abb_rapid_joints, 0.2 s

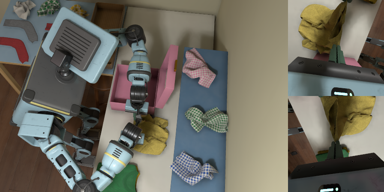R joints 125 49 -88 116 100 -89 -22, 447 -190 933, -5 11 -99, 100 0 -5, 2. L joints 130 11 -95 97 103 -73 -6, 446 -59 930, -4 -22 -98, -100 1 4, 2. Torso joints 367. Base. Camera 578 -639 2399, -7 43 -90, 99 13 -1
T_ROB_R: MoveAbsJ [124.6,49.0,-88.2,116.2,99.9,-88.8,-22.4], vmax, fine, tool0;
T_ROB_R: g_MoveTo 1.7;
T_ROB_L: MoveAbsJ [129.8,11.4,-95.3,97.4,102.6,-73.3,-5.9], vmax, fine, tool0;
T_ROB_L: g_MoveTo 1.6;
Set_torso [367.2];
Set_base [0.0,0.0,0.0];

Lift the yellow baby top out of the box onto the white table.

T_ROB_R: MoveAbsJ [123.6,49.7,-88.6,117.8,99.3,-88.1,-21.6], vmax, fine, tool0;
T_ROB_R: g_MoveTo 0.5;
T_ROB_L: MoveAbsJ [129.1,11.2,-96.0,98.8,101.8,-72.8,-4.4], vmax, fine, tool0;
T_ROB_L: g_MoveTo 1.0;
Set_base [-0.1,0.0,0.0];
